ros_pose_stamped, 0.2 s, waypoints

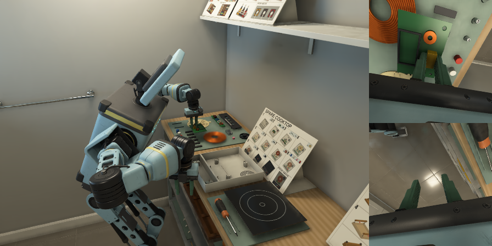R 351 -306 152, 0 1 -100, 100 4 0, 44. L 293 421 94, 0 -1 -100, -91 -41 0, 17. Base. Camera 521 -1174 855, -16 89 -42, 99 16 -4
right_pose: {position: {x: 0.3514, y: -0.3061, z: 0.1517}, orientation: {x: -0.692, y: -0.722, z: -0.003, w: 0.005}}
right_gripper: {position: 0.0436}
left_pose: {position: {x: 0.2932, y: 0.4209, z: 0.0944}, orientation: {x: 0.841, y: -0.542, z: 0.002, w: 0.002}}
left_gripper: {position: 0.0170}
base: {forward: 0.0000, left: 0.0000, turn_left: 0.000}

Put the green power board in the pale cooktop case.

right_pose: {position: {x: 0.3511, y: -0.3064, z: 0.1516}, orientation: {x: -0.692, y: -0.721, z: -0.003, w: 0.006}}
left_pose: {position: {x: 0.3232, y: 0.3764, z: 0.0944}, orientation: {x: 0.841, y: -0.542, z: 0.004, w: 0.003}}
left_gripper: {position: 0.0003}
base: {forward: 0.0001, left: 0.0001, turn_left: -0.001}
